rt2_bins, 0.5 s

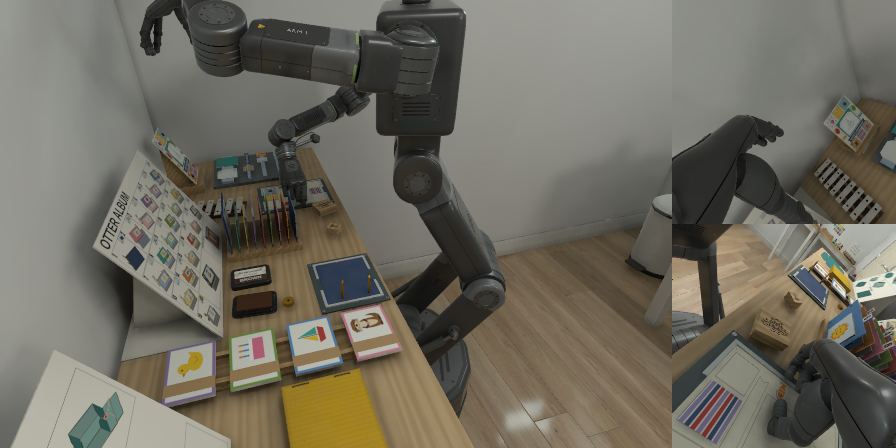R 312 -73 804, -2 5 -100, -44 90 5, 15, tips 17 25 107, 17 68 108, 6 43 71, -10 40 62, -22 39 56. L 562 -6 1268, 1 -5 -100, -100 6 -1, 96, tips 15 12 123, 21 -106 124, 4 -106 125, -13 -107 122, -28 -104 102. Base. Camera 30 986 1419, 14 -83 -54, -99 -13 -5

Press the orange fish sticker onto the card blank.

0 131 121 135 117 123 128 213 128 128 128 128 128 128 128 128 129 128 129 130 127 129 129 128 128 128 128 128 128 0 128 128 128 128 128 128 128 128 128 128 128 128 128 128 128 128 128 128
